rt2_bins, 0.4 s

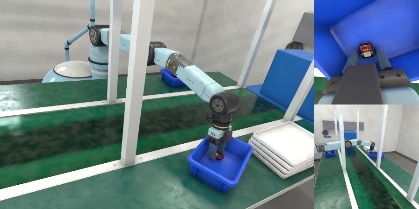R 985 -525 18, 15 -8 -99, -52 -86 0, 52. Camera 871 -1272 591, -19 85 -49, 95 29 14

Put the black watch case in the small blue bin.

0 128 129 146 128 128 128 115
